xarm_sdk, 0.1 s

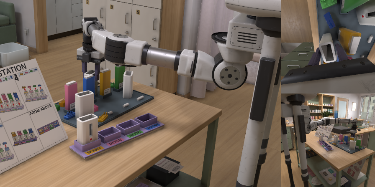R 855 -181 96, 0 0 -100, -100 -3 0, 47. Base. Camera 18 1185 702, 37 -84 -39, -91 -42 5
arm.set_servo_cartesian([855.3, -181.2, 95.7, -179.9, 0.3, -88.3])
arm.set_gripper_position(367)
base.move(0.0, 0.0, 0.0)

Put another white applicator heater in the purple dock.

arm.set_servo_cartesian([855.4, -181.2, 95.7, -180.0, 0.0, -88.3])
arm.set_gripper_position(58)
